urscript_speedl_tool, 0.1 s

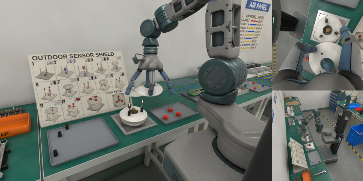R 75 280 642, 5 97 -26, -5 26 96, 15, tips 0 -16 154, 97 0 156, 0 18 155, -98 0 155. Base. Camera 411, 2 40 92, 100 -5 0

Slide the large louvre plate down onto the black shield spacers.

speedl(in_tool([0.145, -0.169, 0.015, 0.25, 0.00, -0.28]), a=5)
rq_move(254)
set_thumb([0.000, 0.000, 0.000])
set_index([0.000, 0.000, 0.000])
set_middle([0.000, 0.000, 0.000])
set_ring([0.000, 0.000, 0.000])
set_base([0.000, 0.000, 0.00])
